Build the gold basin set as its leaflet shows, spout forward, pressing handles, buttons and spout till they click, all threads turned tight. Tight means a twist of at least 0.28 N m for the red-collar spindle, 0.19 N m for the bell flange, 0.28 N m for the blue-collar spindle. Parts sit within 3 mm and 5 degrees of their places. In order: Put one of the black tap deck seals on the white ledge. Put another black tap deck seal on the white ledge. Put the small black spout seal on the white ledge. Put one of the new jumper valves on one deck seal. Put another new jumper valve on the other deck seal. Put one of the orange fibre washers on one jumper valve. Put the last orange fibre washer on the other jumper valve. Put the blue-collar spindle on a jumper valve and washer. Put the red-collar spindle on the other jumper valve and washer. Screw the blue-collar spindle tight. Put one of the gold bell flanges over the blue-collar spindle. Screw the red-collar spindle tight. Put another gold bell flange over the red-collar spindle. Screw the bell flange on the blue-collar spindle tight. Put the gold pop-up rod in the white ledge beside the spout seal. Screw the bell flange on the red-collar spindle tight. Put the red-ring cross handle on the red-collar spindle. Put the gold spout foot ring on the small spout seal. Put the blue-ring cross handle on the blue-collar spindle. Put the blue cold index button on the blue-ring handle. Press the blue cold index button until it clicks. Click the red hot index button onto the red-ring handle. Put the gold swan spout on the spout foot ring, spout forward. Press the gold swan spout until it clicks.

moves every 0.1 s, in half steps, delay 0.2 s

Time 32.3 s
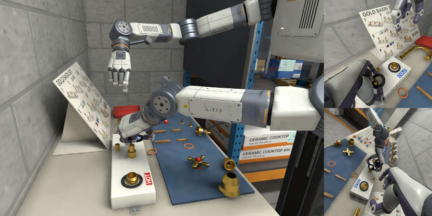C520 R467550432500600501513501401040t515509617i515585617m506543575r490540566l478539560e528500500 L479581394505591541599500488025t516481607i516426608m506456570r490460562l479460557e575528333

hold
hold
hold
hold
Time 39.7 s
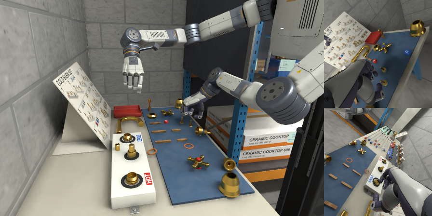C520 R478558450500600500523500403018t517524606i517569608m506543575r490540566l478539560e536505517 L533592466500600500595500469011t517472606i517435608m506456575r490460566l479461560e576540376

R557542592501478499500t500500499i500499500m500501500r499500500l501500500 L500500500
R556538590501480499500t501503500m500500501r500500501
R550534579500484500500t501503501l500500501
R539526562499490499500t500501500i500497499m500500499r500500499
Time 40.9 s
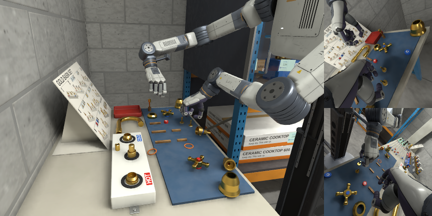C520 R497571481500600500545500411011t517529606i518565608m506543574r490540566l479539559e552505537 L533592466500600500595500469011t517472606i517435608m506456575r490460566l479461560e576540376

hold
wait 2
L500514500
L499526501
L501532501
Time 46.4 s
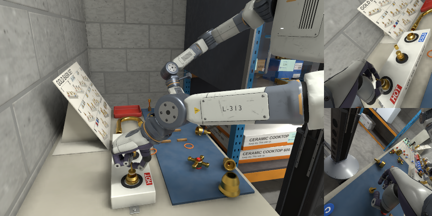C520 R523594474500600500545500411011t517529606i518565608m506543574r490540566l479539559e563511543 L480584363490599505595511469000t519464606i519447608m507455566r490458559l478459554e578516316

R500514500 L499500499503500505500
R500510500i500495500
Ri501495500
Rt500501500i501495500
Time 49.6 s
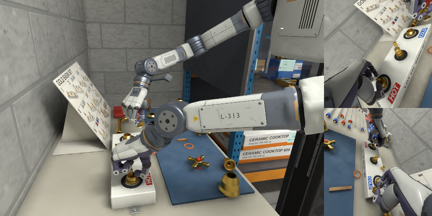C520 R474583426501600500457500410000t517536606i519553608m507545567r490541559l478540554e537518504 L479588362493600502595508469009t518470606i518436608m507456572r490458562l478459557e576517319

Ll500501501
R496502499500504500500 Lr500500502
Lr500501501
R500500500501500501500 Lr500501501l501500501
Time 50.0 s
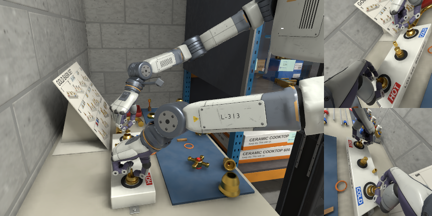C520 R468584420501600499446500416000t517536606i519553608m507545567r490541559l478540554e536518498 L479588362493600502595508469008t518470606i518436608m507457574r490459564l478460558e576517319

Lr500501501l501500501
hold
R501500499497500500500 L501498501l500501501
R500504500489500506500e506504514 L511482515
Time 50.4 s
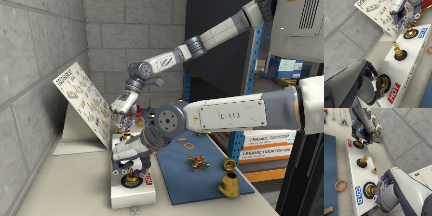C520 R468584420500600500446500416000t517536606i519553608m507545567r490541559l478540554e536518498 L479588362493600502595508469008t518470606i518436608m507457574r490459565l479460559e576517319

R500508500482500511500 L523466531t499506500i499494500
R500514500486500509500 L543472554504500498500t499511502i499490500
R500516500 L559492572507500495500
R500516500 L570508584511500494500t499505500e518522500
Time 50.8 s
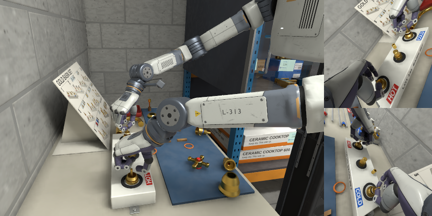C520 R468584419497600494446493416000t517536606i519553608m507545567r490541559l478540554e537519500 L481585365493600502595508469010t517471606i518435608m507457574r490460566l478461560e577516318

R500512500 L568512585514502491500t500501499e517524505
R500510500 L568514585518502489500e516528509
R500508500t500502499r500501500 L567514584518502489500e518532513
Rt500501500i500499500r500501500 L568518585519500488500e518532516
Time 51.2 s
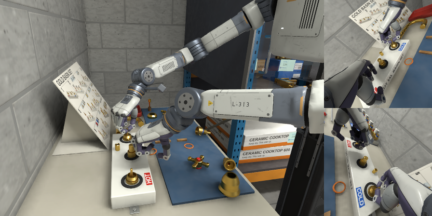C520 R468587419495599491446490417000t517536606i519553608m507545567r490541559l478540554e538521500 L494585381496600509595506469024t516480607i517426608m507457574r490460566l478461560e581520318

Rt500499500i500501500r500499500 L567518584521500489500
Rt500497500i500503500r500499500 L567522584521500489500
Rt500494501i499505499 L565524583518502489500
Rt500492501i499510499m500499503r500500502l500500502 L567528584516502491500
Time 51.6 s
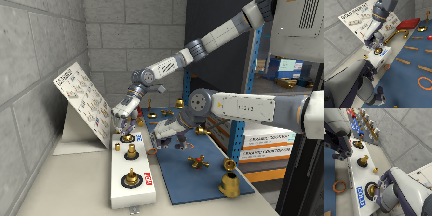C520 R468588419495599491446490416000t517535606i519554608m507545567r490541559l478540554e538521499 L507588398504597522595503470023t517480607i517426608m507457574r490460566l478461560e585527321

Rt500497500i499508500m500499505r500499503l500500503 L564530579512502492500
Rr500498503l500500503 L555534568510500495500
Rm500500504r500499503l500500503 L541530550507500495500
Rt500501500m500500503 L524522530
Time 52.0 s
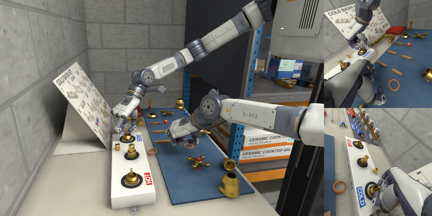C520 R468588419495599491446490417010t517528607i518563607m507544569r490540561l478540555e538521499 L520593415510594533595501469023t517480607i517426608m507457574r490460566l478461560e589535327

Rr500500502
Rr500501502l501499502
hold
hold
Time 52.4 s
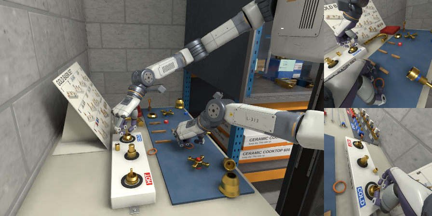C520 R468588419495599491446490417009t517530606i518564608m507543574r490539564l478540558e538521499 L526598423512593535595500469023t517480607i517426608m507457574r490460566l478461560e592540331

R500480500500506500500 L510486477
R500462500499512499500t499494500i499506500 L521472452e518476449
R501456499499520499500t499489502i499510500 L530460428e529464426
R505464497499528499500t499490501 L537454417e535456419
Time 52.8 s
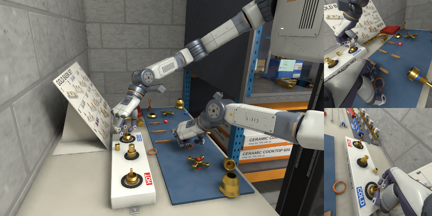C520 R468587419495599491445490417009t517530606i518564608m507543574r491540566l479539560e538521500 L526597421512593535595500469023t517480607i517426608m507457574r490460566l478461560e593539330

R508470497499534499500t500495500 L539452411e543450415
R510472498499536499500 L539450411e545444417
R511474497497536497500t500500499 L538450413e545438422
R515480495497536497500 L536450414e548432425
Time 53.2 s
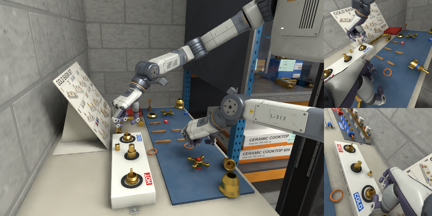C520 R469580419494599491431490428024t516520607i517574608m507543574r490540566l479539560e539520504 L533588406512593535595500469024t517480607i517426608m507457574r490460566l478461560e600531315

R519482493499538499500 L538450413
R525488490499540499500 L538452416
R526490491497542500500 L531458426
R528498493496542499500 L524466441
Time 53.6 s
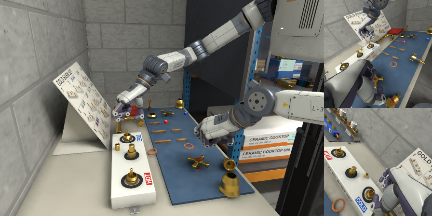C520 R471575418494599491416490447024t517520607i517574608m507543574r490540566l479539560e541523504 L541578389512593535595500469024t517480607i517426608m507457574r490460566l478461560e610518300

R528504493497542497500 L514482467
R525510490497542497500
R525514490499540499500
R525516490499542499500e514524464
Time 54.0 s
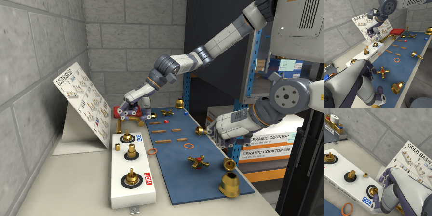C520 R477574417492599491404490474024t517520606i517574608m507543574r490540566l479539560e546530501 L546571377511593535595500469024t517480607i517426608m507457574r490460566l478461560e618507293

R524516492499542499500 L500500500
R522520493497544497500
R521522495498542496500
R519522493498542496500
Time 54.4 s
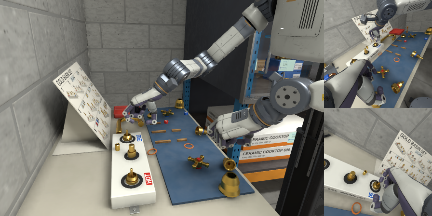C520 R482577415490599492400490502024t517520606i517574608m507543574r490540566l479539560e549535493 L546571377512593535595500469024t517480607i517426608m507457574r490460566l478461560e618507292

R517524493499542499500
R515524495499542499500
R515526495499542499500
R515524495499542499500
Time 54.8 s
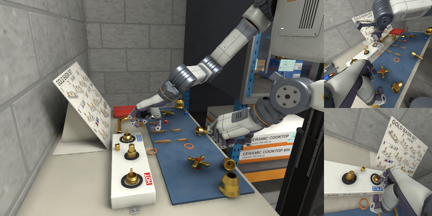C520 R486582414490599493406493534024t517520606i517574608m507543574r490540566l479539560e553540482 L546571377512593535595500469024t517480607i517426608m507457574r490460566l478461560e618507292

R514526496499542499500e509504451
R512528495497542497500
R510528495497542497500
R510528495497540497500
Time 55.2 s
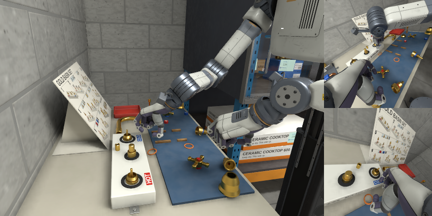C520 R488586413489599494418494557024t517520606i517574608m507543574r490540566l479539560e556542475 L546571377512593535595500469024t517480607i517426608m507457574r490460566l478461560e618507292

R508526497499540499500
R507524498499538499500e495488458
R505522497499538499500e485480463
R504520498499536499500e481476467
